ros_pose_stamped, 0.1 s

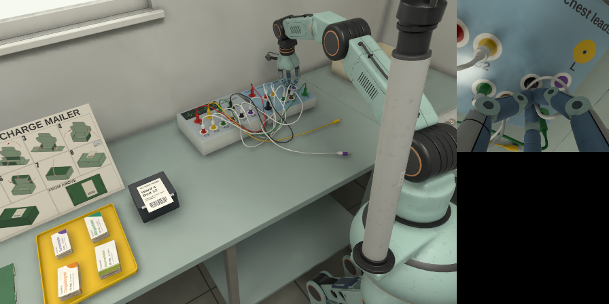R 644 -146 95, -1 -15 -99, -7 -99 15, 0, tips 0 -6 146, 7 4 147, -8 4 147. Base. Camera -297 667 785, 67 -35 -65, -51 -86 -6
pose: {position: {x: 0.6440, y: -0.1456, z: 0.0955}, orientation: {x: 0.997, y: -0.037, z: -0.002, w: 0.074}}
gripper: {position: 0.0000}
thumb: {thumb_x: 0.0000, thumb_y: -0.0056, thumb_z: 0.1456}
index: {index_x: 0.0073, index_y: 0.0039, index_z: 0.1466}
middle: {middle_x: -0.0085, middle_y: 0.0042, middle_z: 0.1467}
base: {forward: 0.0000, left: 0.0000, turn_left: 0.000}

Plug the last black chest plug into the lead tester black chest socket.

pose: {position: {x: 0.6439, y: -0.1456, z: 0.0805}, orientation: {x: 0.997, y: -0.037, z: -0.005, w: 0.073}}
thumb: {thumb_x: 0.0000, thumb_y: -0.0005, thumb_z: 0.1429}
index: {index_x: -0.0047, index_y: -0.0031, index_z: 0.1407}
middle: {middle_x: 0.0035, middle_y: -0.0018, middle_z: 0.1407}
base: {forward: 0.0000, left: 0.0001, turn_left: 0.000}
